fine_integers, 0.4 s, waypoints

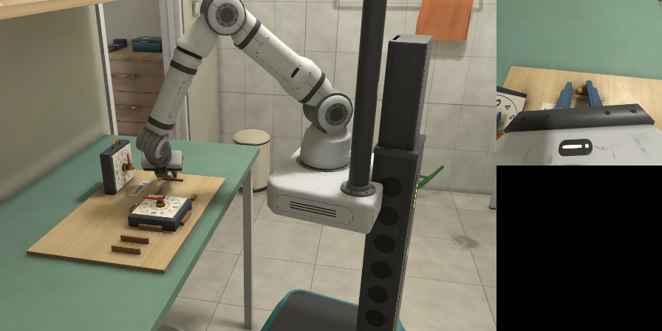R 491 184 30, 28 -65 -71, -92 -40 0, 27. Camera -309 1289 626, 40 -83 -39, -90 -43 -1
49116,18416,2986,21506,-14128,8804,2679

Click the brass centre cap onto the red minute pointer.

49123,18450,3044,21511,-14127,8807,0
